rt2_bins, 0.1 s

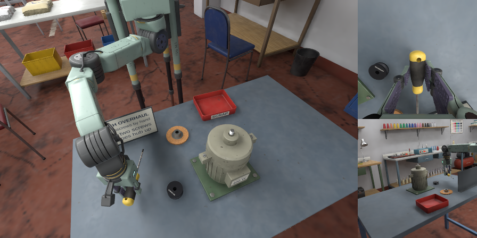R 816 -242 81, 0 0 -100, -41 -91 0, 32. Base. Camera 1074 -124 628, -66 16 -74, 32 95 -8

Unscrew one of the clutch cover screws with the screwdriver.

0 131 133 133 129 128 93 192 128 128 128
